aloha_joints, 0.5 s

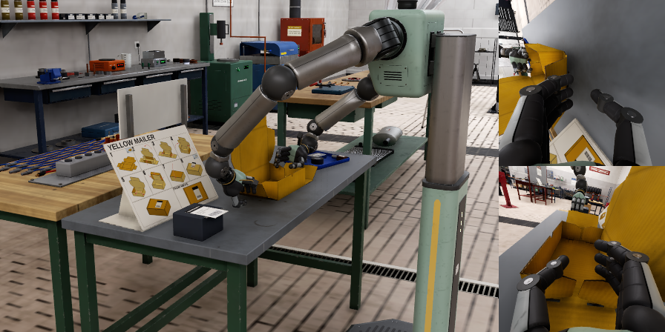R joints 44 30 -79 47 -37 64 89, 526 -82 86, 0 99 -14, 96 4 26, 39, tips 0 -29 145, 23 28 147, 0 28 147, -23 28 147. L joints 62 55 -110 66 -25 51 24, 489 303 58, 1 -79 -62, -1 62 -79, 27, tips 0 23 144, 23 -22 146, 0 -22 147, -23 -21 146. Torso joints 876. Base. Camera -502 2035 661, 48 -85 -24, -87 -49 0
[1.082, 0.957, -1.923, 1.145, -0.442, 0.887, 0.428, 0.21, 0.000, 0.023, 0.144, 0.023, -0.022, 0.146, 0.000, -0.022, 0.147, -0.023, -0.021, 0.146, 0.764, 0.529, -1.387, 0.814, -0.638, 1.118, 1.554, 0.31, 0.000, -0.029, 0.145, 0.023, 0.028, 0.147, 0.000, 0.028, 0.147, -0.023, 0.028, 0.147, 0.876, 0.000, 0.000, 0.000]

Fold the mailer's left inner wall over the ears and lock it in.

[1.115, 0.986, -1.869, 1.322, -0.477, 0.739, 0.490, 0.26, 0.000, 0.026, 0.145, 0.023, -0.024, 0.147, 0.000, -0.024, 0.147, -0.023, -0.024, 0.147, 0.761, 0.510, -1.405, 0.770, -0.633, 1.145, 1.560, 0.34, 0.000, -0.033, 0.145, 0.023, 0.028, 0.147, 0.000, 0.028, 0.147, -0.023, 0.028, 0.147, 0.875, 0.000, 0.000, 0.000]
